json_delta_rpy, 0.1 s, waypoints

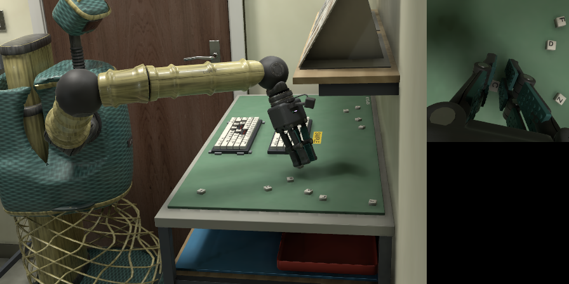R 815 -523 57, 33 -26 -91, -63 -77 0, 15. Base. Camera 805 -1936 600, -14 93 -33, 99 13 -7

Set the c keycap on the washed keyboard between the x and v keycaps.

{"arm": {"position": {"x": -13.8, "y": 28.5, "z": 20.0}, "rotation": {"roll": -0.2, "pitch": 0.1, "yaw": 11.7}, "grip": 0.09}, "base": {"forward": 0.1, "left": 0.0, "turn_left": 0.1}}
